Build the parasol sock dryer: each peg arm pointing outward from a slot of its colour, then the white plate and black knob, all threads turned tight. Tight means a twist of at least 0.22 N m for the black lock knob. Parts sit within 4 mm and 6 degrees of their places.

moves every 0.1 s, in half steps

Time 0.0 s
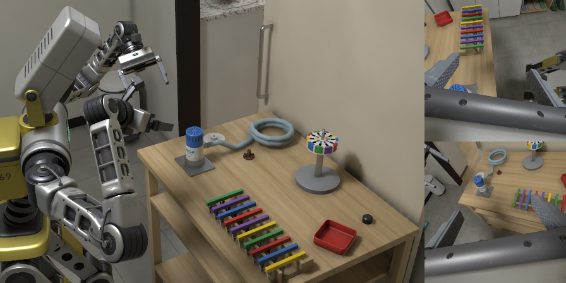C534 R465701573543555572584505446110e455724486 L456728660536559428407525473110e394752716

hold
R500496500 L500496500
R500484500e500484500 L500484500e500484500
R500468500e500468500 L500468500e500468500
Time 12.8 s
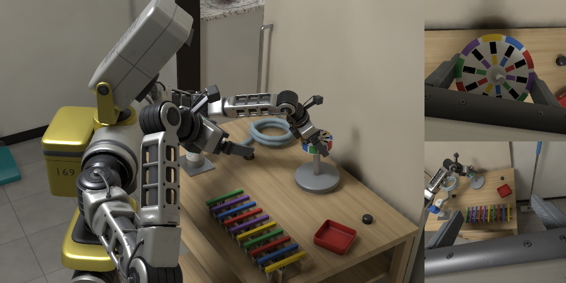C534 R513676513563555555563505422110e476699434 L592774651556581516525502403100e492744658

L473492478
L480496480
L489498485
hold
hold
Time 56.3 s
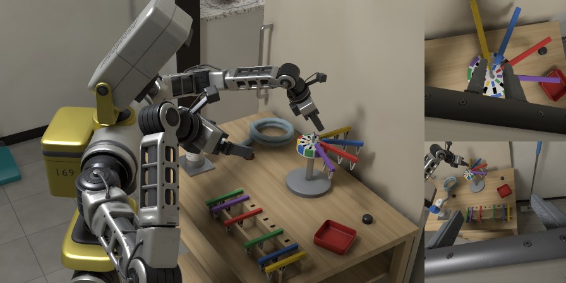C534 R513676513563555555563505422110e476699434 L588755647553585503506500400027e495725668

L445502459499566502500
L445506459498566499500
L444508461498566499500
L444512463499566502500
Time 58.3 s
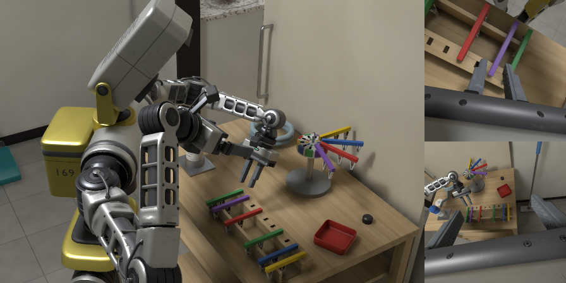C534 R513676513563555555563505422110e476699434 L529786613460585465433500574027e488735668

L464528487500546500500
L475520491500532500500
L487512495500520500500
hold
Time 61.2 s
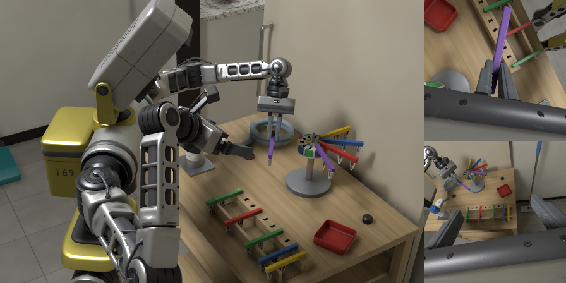C534 R513676513563555555563505422110e476699434 L552752627494585448401499511011e488723673

L555456533500432500500
L552468530500432500500
L548476529500432500500
L546482529501432498500
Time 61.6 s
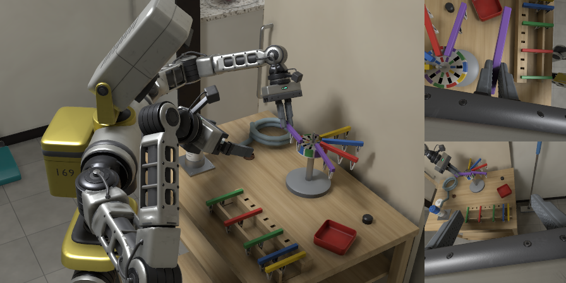C534 R513676513563555555563505422110e476699434 L563745634520585451408499460011e485719676

L544488530501432498500
L540492529500432500500
L538494529500432500500
L538496529500432500500
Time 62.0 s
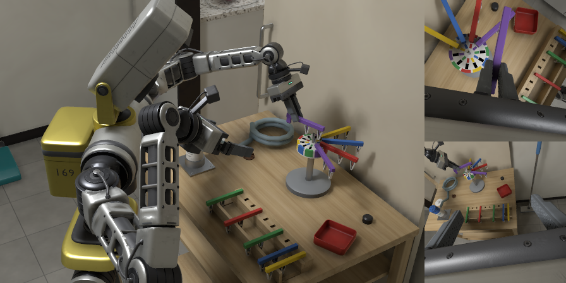C534 R513676513563555555563505422110e476699434 L572743641542585468440500420011e482717677

L536498530500430500500
L534500529500430500500
L532502529500432500500
L530504528500432500500
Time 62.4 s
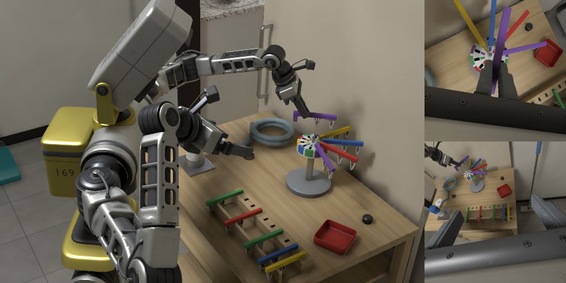C534 R513676513563555555563505422110e476699434 L579744648552585493487500401011e485717676

L529504530500430500500
L527504530500430500500
L525504529500432500500
L525504529500432500500
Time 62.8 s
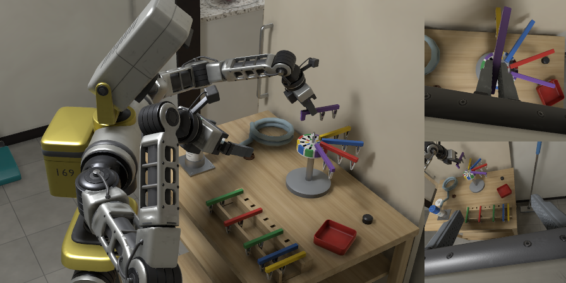C534 R513676513563555555563505422110e476699434 L585744654548585520538500408011e494720670

L523506529501430498500
L522508526501430498500
L522512526500432500500
L521522524500436500500e550488451
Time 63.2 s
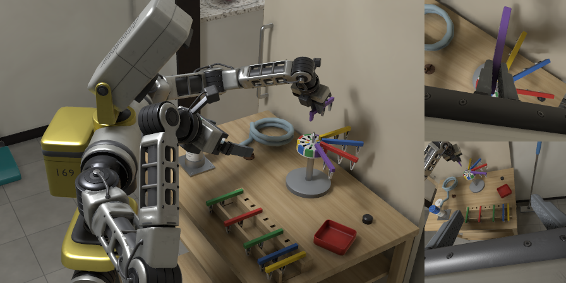C534 R513676513563555555563505422110e476699434 L590747660532585541579500439011e505721660

L517534521500440500500e542476459
L512546516500458500500e525490469
L506554508500478500500
L501550504500492500500
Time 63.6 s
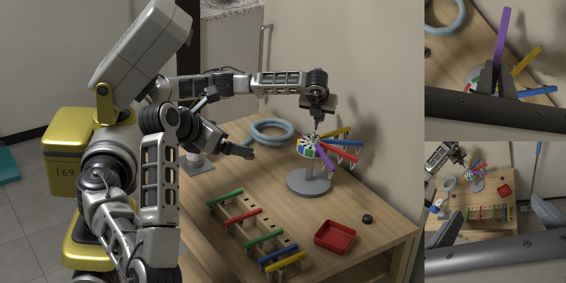C534 R513676513563555555563505422110e476699434 L592757663520585549593500462011e511720653

L500538500
L500520500
L500508500500500500500
hold
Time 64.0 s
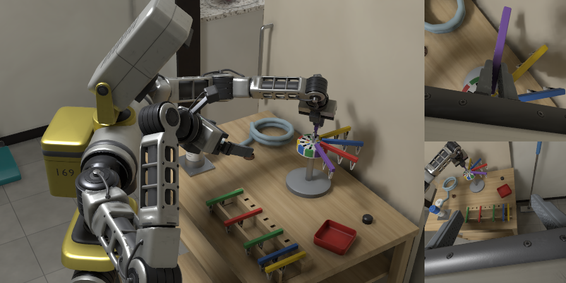C534 R513676513563555555563505422110e476699434 L592761663520585549593500463011e511722653

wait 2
L501504498502500499500
L501508498
L501510498
L502510501
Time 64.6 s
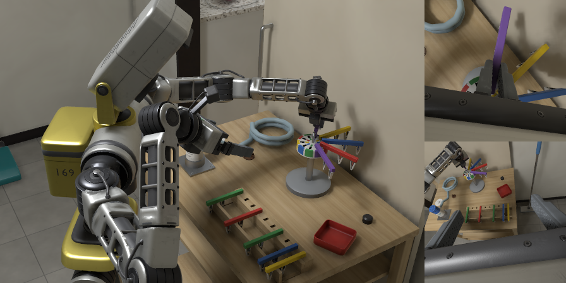C534 R513676513563555555563505422110e476699434 L592762663520585549593500463011e511722652

L500512500
L500512500
L500510500
L500512500
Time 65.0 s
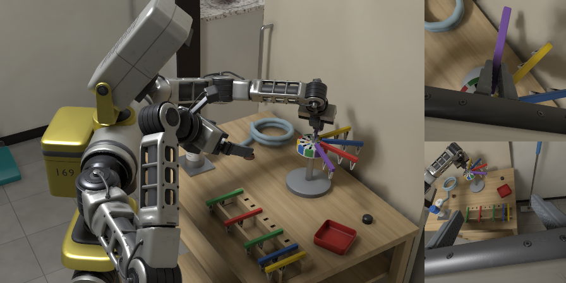C534 R513676513563555555563505422110e476699434 L592765663520585549593500463011e511723652

L500512500
L500510500
L501510498
L501508498
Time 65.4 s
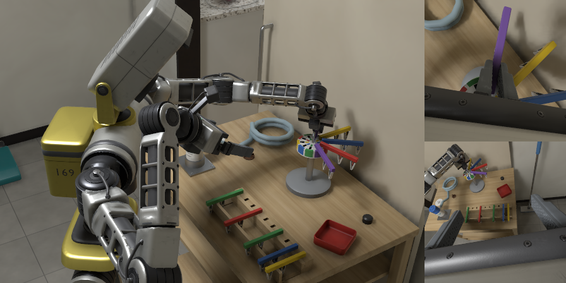C534 R513676513563555555563505422110e476699434 L592767663520585549593500463011e511724652

L500506500
L500506500
hold
hold
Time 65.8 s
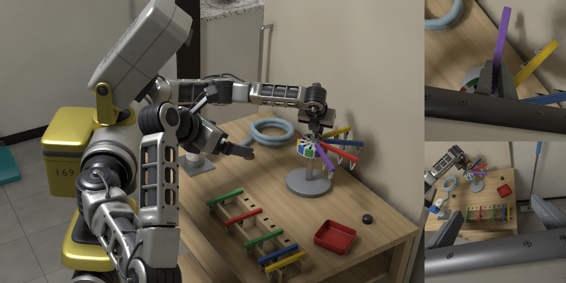C534 R513676513563555555563505422110e476699434 L592768663520585549593500463011e511725652

L500502500500500500510
hold
hold
hold
L500494500
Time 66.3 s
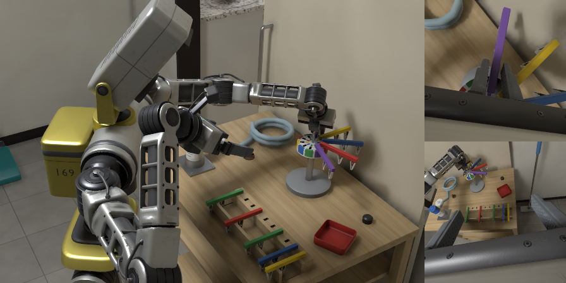C534 R513676513563555555563505422110e476699434 L592769663520585549593500463021e511725652

L500482500
L498464499500500500506
L491444496500502500500
L477436486500506500500
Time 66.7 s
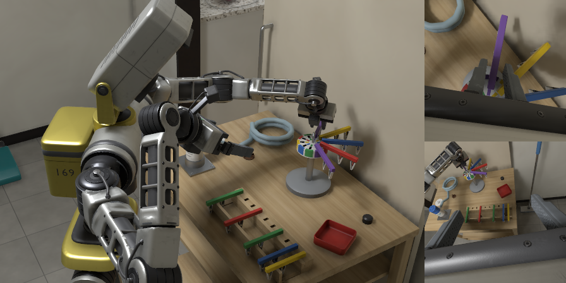C534 R513676513563555555563505422110e476699434 L591761662521585549592500462027e510722653

L450454470499512502500
L424480457499516502500
L406498447499522502500
L398508440498524501500
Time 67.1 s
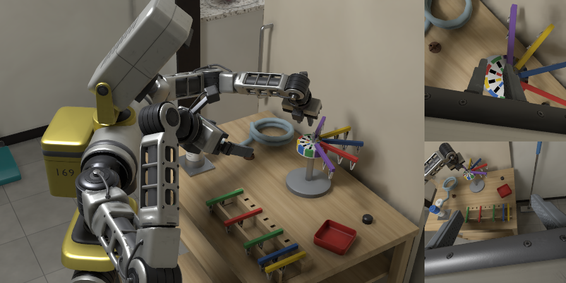C534 R513676513563555555563505422110e476699434 L577755653526585546587500451027e501722664

L394520439498526501500
L396534440499526502500
L400548441499526504500
L404560442497526503500
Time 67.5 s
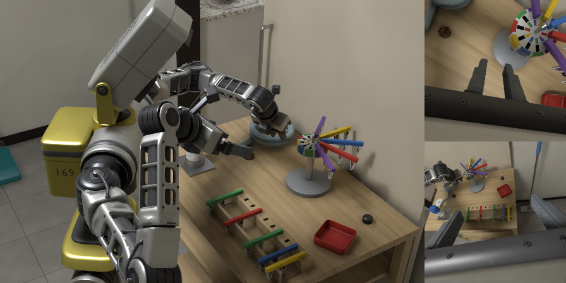C534 R513676513563555555563505422110e476699434 L555761640534585540576500435027e489723672

L407570445497524503500
L410576448499524504500
L414576449499526502500
L416574449498524501500
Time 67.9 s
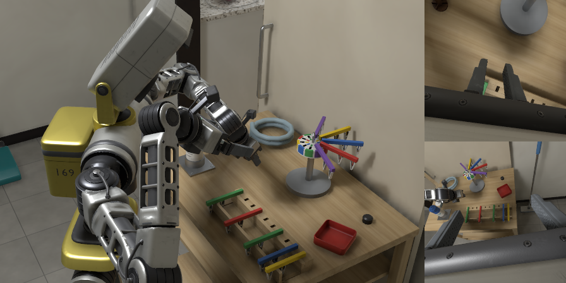C534 R513676513563555555563505422110e476699434 L535777628540586532562501421027e481727675

L423568453498522501500
L434558460499518502500
L453540473499514502500
L473524485499508502500
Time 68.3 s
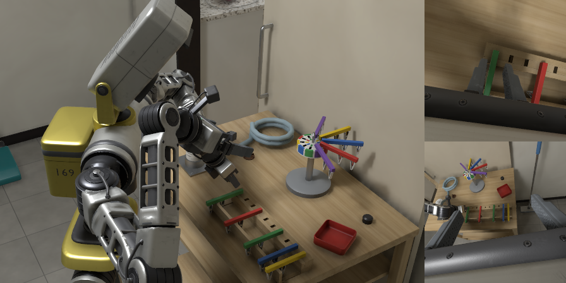C534 R513676513563555555563505422110e476699434 L521789620544586526550500414027e477732674

hold
L499504498
hold
L500500500
L500502500
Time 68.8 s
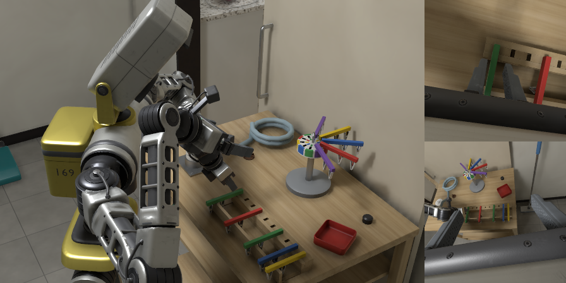C534 R513676513563555555563505422110e476699434 L520790619543587525549501413027e477733674

L500512500
L500526500e504500501
L500536500498502499500e515488500
L500540500e534474496
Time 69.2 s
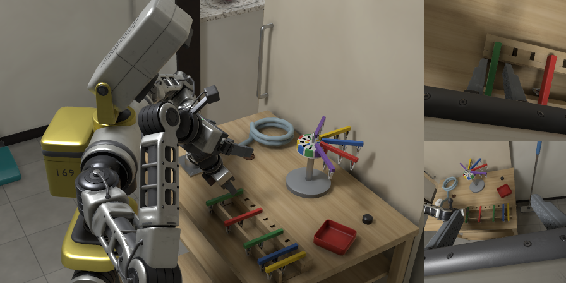C534 R513676513563555555563505422110e476699434 L520795619544587524549500413027e479733674

L499534502e541470492
L499524502500500500473e535476493
L498514501e522484495
hold
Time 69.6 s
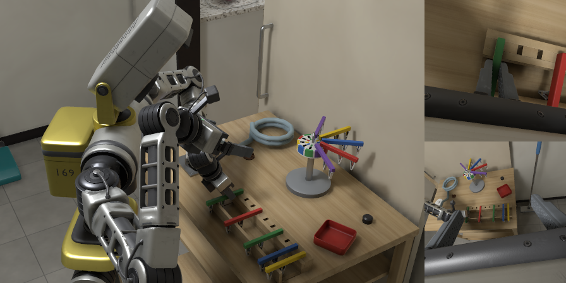C534 R513676513563555555563505422110e476699434 L520801619544586524549499413011e486728672

L499504502
hold
L499494502
L499478502
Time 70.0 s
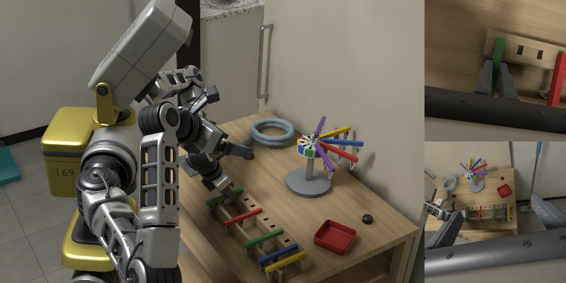C534 R513676513563555555563505422110e476699433 L520800619544587524549500413011e486727673

L502450501
L504428499500498500500
L524426502500492500500
L550438507500484500500
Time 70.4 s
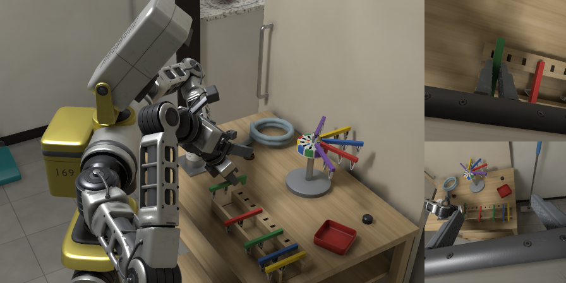C534 R513676513563555555563505422110e476699434 L523785619543587526552499415011e486722674

L576442511500474500500
L595440515500468500500
L604438515500466500500e551482470
L604438515500466500500e555480465
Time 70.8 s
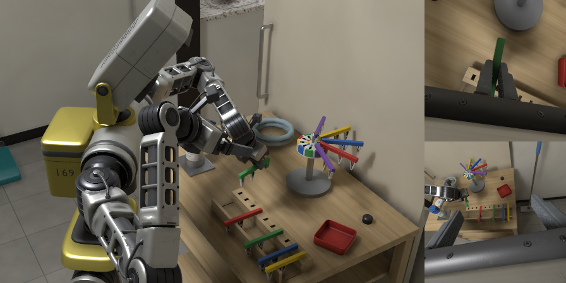C534 R513676513563555555563505422110e476699434 L544772623535587535571500430011e494719670

L606438515500466500500
L604438515500466500500
L600440514501466498500
L598444513502468499500
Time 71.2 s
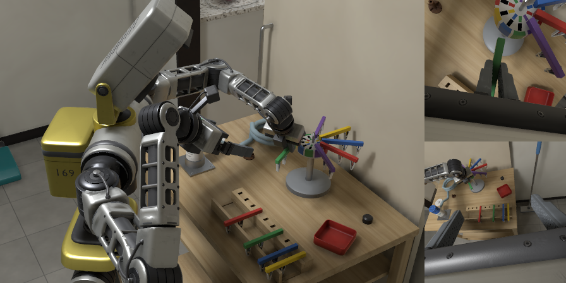C534 R513676513563555555563505422110e476699434 L566759626524587543587500450011e506715661

L584466518502474499500
L565498521501480498500
L542520521501488498500
L522528518
